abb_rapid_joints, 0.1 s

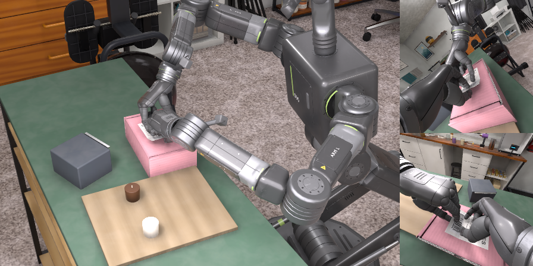R joints 118 33 -98 105 77 -49 81, 543 13 84, -8 46 -88, 99 17 0, 11, tips 15 28 123, 15 66 124, 7 43 69, -10 41 61, -22 40 56. L joints 94 46 -73 98 118 -47 -35, 534 50 86, 10 -42 -90, -21 88 -43, 0, tips 16 -39 122, 16 -58 124, 7 -45 63, -10 -43 56, -22 -42 51. Torso joints 168. Base. Camera 776 1285 988, -22 -79 -58, -96 27 0
T_ROB_R: MoveAbsJ [117.7,33.4,-98.1,105.1,77.1,-49.4,80.6], vmax, fine, tool0;
T_ROB_R: g_MoveTo 11.4;
T_ROB_R: Set_thumb [15.3,28.1,123.3];
T_ROB_R: Set_index [15.4,65.6,124.3];
T_ROB_R: Set_middle [6.6,43.4,69.4];
T_ROB_R: Set_ring [-9.8,40.6,61.4];
T_ROB_R: Set_little [-21.6,39.9,55.6];
T_ROB_L: MoveAbsJ [94.0,45.7,-73.3,97.9,118.5,-46.7,-35.1], vmax, fine, tool0;
T_ROB_L: g_MoveTo 0.0;
T_ROB_L: Set_thumb [16.2,-38.7,122.4];
T_ROB_L: Set_index [16.5,-57.8,124.0];
T_ROB_L: Set_middle [6.7,-44.8,62.8];
T_ROB_L: Set_ring [-10.5,-43.1,55.8];
T_ROB_L: Set_little [-22.0,-41.8,50.9];
Set_torso [167.6];
Set_base [0.0,0.0,0.0];

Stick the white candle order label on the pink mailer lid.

T_ROB_R: MoveAbsJ [117.5,32.8,-98.2,105.3,76.1,-49.7,82.2], vmax, fine, tool0;
T_ROB_R: g_MoveTo 15.0;
T_ROB_R: Set_thumb [15.3,25.5,124.3];
T_ROB_R: Set_index [15.3,66.8,124.6];
T_ROB_R: Set_middle [6.3,43.6,71.0];
T_ROB_R: Set_ring [-9.9,40.6,63.6];
T_ROB_R: Set_little [-21.4,39.3,56.7];
T_ROB_L: MoveAbsJ [93.8,45.6,-73.4,97.7,118.4,-46.6,-35.2], vmax, fine, tool0;
T_ROB_L: g_MoveTo 0.5;
T_ROB_L: Set_thumb [15.0,-35.7,123.5];
T_ROB_L: Set_index [16.5,-57.2,123.8];
T_ROB_L: Set_middle [6.7,-44.6,63.0];
T_ROB_L: Set_ring [-10.7,-43.4,55.6];
T_ROB_L: Set_little [-21.5,-41.8,50.8];
